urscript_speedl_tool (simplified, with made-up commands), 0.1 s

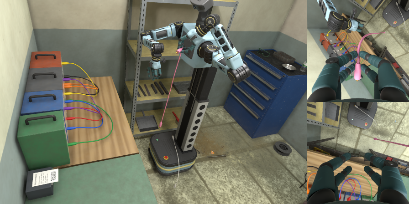R 98 765 1333, 0 100 1, 61 0 -79, 29, tips 19 -23 131, 19 23 131, -19 23 131, -19 -23 131. L 224 456 1154, -50 83 26, 74 56 -36, 1, tips 19 10 129, 19 -7 130, -19 -12 131, -19 14 132. Base. Camera 1916, 8 60 80, 99 -13 0

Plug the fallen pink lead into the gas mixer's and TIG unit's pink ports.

right: speedl(in_tool([0.000, 0.000, 0.000, 0.00, 0.00, 0.00]), a=5)
right: rq_move(189)
right: set_thumb([0.000, 0.000, 0.000])
right: set_index([0.000, 0.000, 0.000])
right: set_middle([0.000, 0.000, 0.000])
right: set_ring([0.000, 0.000, 0.000])
left: speedl(in_tool([0.000, 0.000, 0.000, 0.00, 0.00, 0.00]), a=5)
left: rq_move(255)
left: set_thumb([0.000, 0.000, 0.000])
left: set_index([0.000, 0.000, 0.000])
left: set_middle([0.000, 0.000, 0.000])
left: set_ring([0.000, 0.000, 0.000])
set_base([0.021, 0.000, 0.00])
